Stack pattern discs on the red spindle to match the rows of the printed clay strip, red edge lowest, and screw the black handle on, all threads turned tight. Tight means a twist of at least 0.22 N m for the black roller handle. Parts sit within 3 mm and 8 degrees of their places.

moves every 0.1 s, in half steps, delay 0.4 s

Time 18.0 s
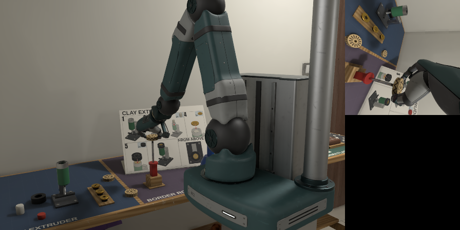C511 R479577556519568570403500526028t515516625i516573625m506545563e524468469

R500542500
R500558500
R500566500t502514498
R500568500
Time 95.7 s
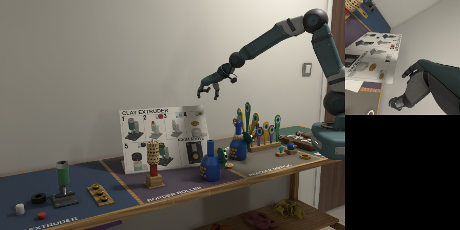C511 R546552649493591541401488511044t515507625i515587626m506544574e646469586

R572534587492530501500
R570536586492528501500
R570538586493528502500
R572538584493528502500
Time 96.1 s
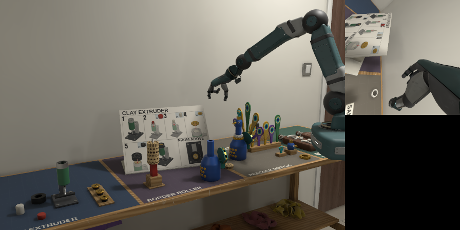C511 R560557667501594535406488533044t515507625i515587626m506544574e648469591

R572538584492528504500
R570538583494528505500
R570540583494528505500
R573540583495528504500
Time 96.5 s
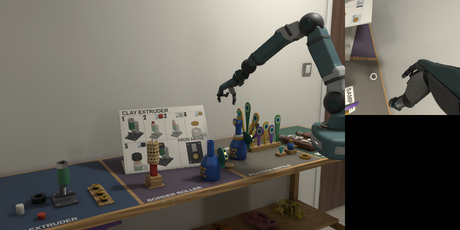C511 R575564685506596528416490553044t515507625i515587626m506544574e647472599

R573538583495526504500
R573536583494526505500
R571538582494526505500
R573538583494526505500
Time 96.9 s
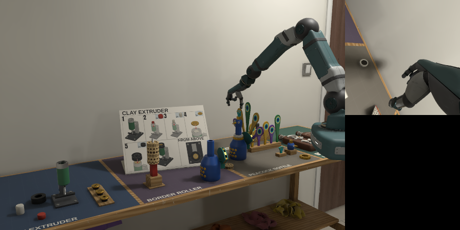C511 R590573702508598520430491571044t515507625i515587626m506544574e647476610

R574538581494526505500
R572538580495524506500
R572540580496524505500
R572542577495524506500
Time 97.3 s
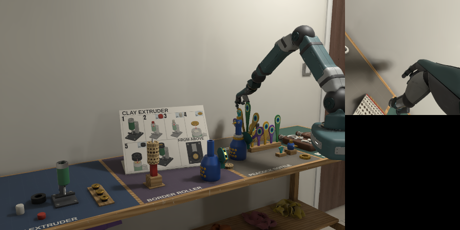C511 R605581719508599513446493584044t515507625i515587626m506544574e648483622

R569544575495524506500
R564548568495522506500
R548544549495518506500
R528534529496514505500
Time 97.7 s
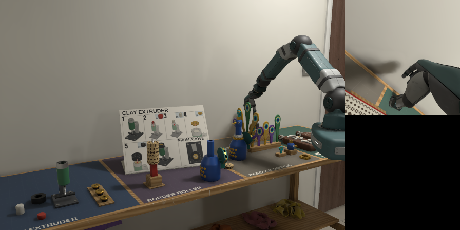C511 R620590736506600507463496593044t515507625i515587626m506544574e652494634

R515522514498508503500
R506512505499504502500
hold
R502500501
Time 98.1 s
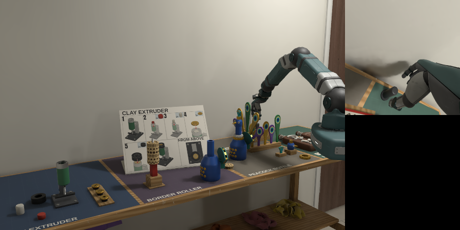C511 R633600750502600501479499598044t515507625i515587626m506544574e656507645

hold
hold
hold
hold
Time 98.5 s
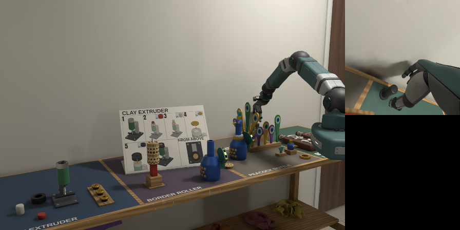C511 R634603752500600500483500598044t515507625i515587626m506544574e656510647

R498510499t500510500i500490500
R498524499
R498536499t500510500i500490500
R500540500t500501500i500498500
R500534500t501505499i501494499m500500498
R501524498t500502500i500498500m500499500
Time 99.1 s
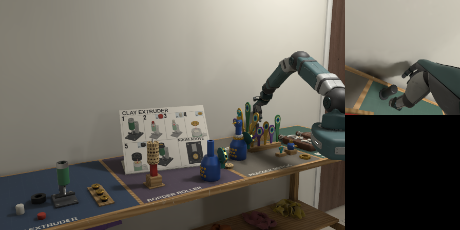C511 R634604752500600500483500598041t515508625i515585626m506544574e656511647

Ri500495499
R500502497t500507499i500492499m500500498
R498500499t500501500i500501500m500501500
hold
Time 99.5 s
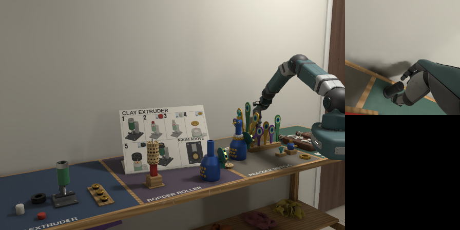C511 R634612752500600500483500598028t515517625i515576626m506544574e656515649

Rm500500502
hold
Rt500512500i500488500
Rt500513500i500488500
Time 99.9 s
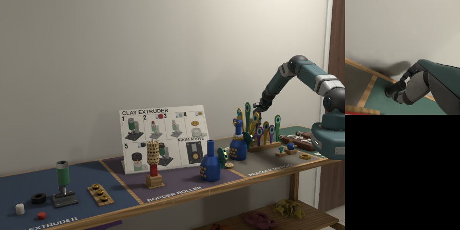C511 R634613752500600500483500598020t515522624i515570625m506543572e656515649

Rt500513500i500487500
Rt500502499i500497499
Rt501506497i502492497m500500497
Rt501512495i502487495
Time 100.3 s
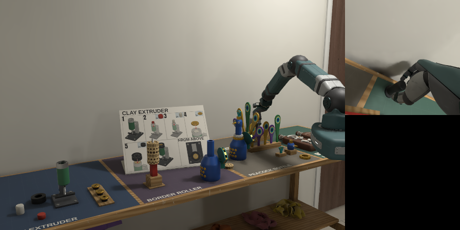C511 R634613752500600500483500598021t515522625i515572626m506543574e656515649

R500492500i502488496m500500497
R497474498t501514497m500500497
R487452490500498500500m500500497
R471430478500496500500m500500497
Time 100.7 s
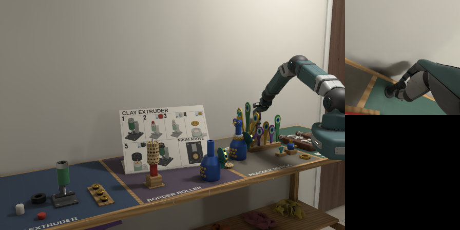C511 R634613752500600500483500598012t515528625i515565626m506544574e656515649

R457420465500492500500
R445422451500490500500i501487497m500500497
R436432442500488500500
R433440436500486500500t502512496m500500497
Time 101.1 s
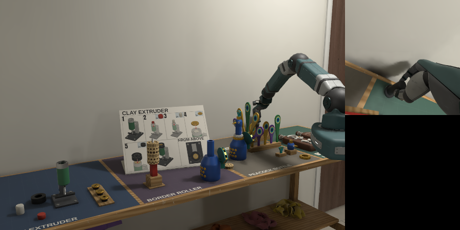C511 R633608751500600500482500598011t515529624i516565625m507544570e656512647

R432446431498486499500
R433450426497486500500i502487496m500501498
R434454422500486500500
R434458418500484500500
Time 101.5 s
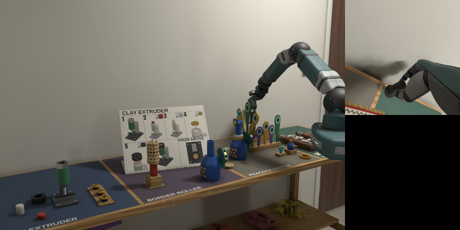C511 R622592741500600501475499597011t515529624i515565625m507544566e652498638

R437460414498484499500
R438464413497484500500
R438466410497484500500
R439468408499484502500
